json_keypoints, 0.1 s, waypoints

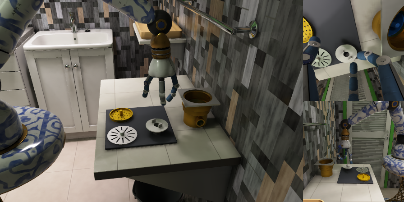R 566 69 124, 6 -7 -100, 63 -77 10, 63, tips 0 -82 147, 15 9 146, -16 9 146. Base. Camera 349 -609 528, 21 84 -50, 97 -24 1
{"arm": {"points": [558.0, 78.1, 243.1, 539.5, 100.9, 119.6, 591.9, 37.5, 127.7], "thumb": [0.0, -82.1, 146.5], "index": [15.3, 9.0, 146.3], "middle": [-15.6, 9.2, 146.1]}, "base": [0.0, 0.0, 0.000]}

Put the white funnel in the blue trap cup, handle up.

{"arm": {"points": [536.3, 74.6, 228.0, 520.0, 101.5, 105.0, 561.9, 30.4, 111.8], "thumb": [0.0, -81.8, 146.7], "index": [15.3, 8.8, 146.3], "middle": [-15.4, 9.2, 146.1]}, "base": [0.2, 0.2, 0.000]}
